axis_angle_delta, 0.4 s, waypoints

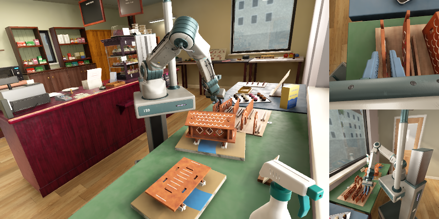R 104 396 57, -46 47 -75, 71 70 0, 20. Base. Camera 1108 -105 431, -93 14 -34, 18 98 -10

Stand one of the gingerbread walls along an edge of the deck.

position: 0.0 0.0 -0.6; rotation: 0.29 -0.94 -0.19 0.2; gripper: 0.7
base: 0.0 0.0 0.0
